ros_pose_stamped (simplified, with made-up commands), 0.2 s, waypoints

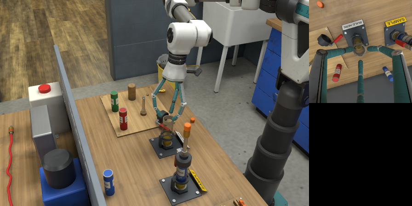R 470 -113 153, 13 9 -99, 70 69 15, 43, tips 0 -28 200, 25 14 199, -24 14 200. Base. Camera 842 607 804, -32 -73 -60, -92 38 2
pose: {position: {x: 0.4698, y: -0.1128, z: 0.1533}, orientation: {x: 0.386, y: 0.919, z: 0.066, w: 0.042}}
gripper: {position: 0.0433}
thumb: {thumb_x: 0.0000, thumb_y: -0.0279, thumb_z: 0.1998}
index: {index_x: 0.0246, index_y: 0.0141, index_z: 0.1993}
middle: {middle_x: -0.0240, middle_y: 0.0140, middle_z: 0.1996}
base: {forward: 0.0000, left: 0.0000, turn_left: 0.000}

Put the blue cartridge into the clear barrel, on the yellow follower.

pose: {position: {x: 0.4978, y: -0.0983, z: 0.1714}, orientation: {x: 0.431, y: 0.899, z: 0.064, w: 0.042}}
gripper: {position: 0.0434}
index: {index_x: 0.0240, index_y: 0.0144, index_z: 0.1992}
middle: {middle_x: -0.0242, middle_y: 0.0140, middle_z: 0.1995}
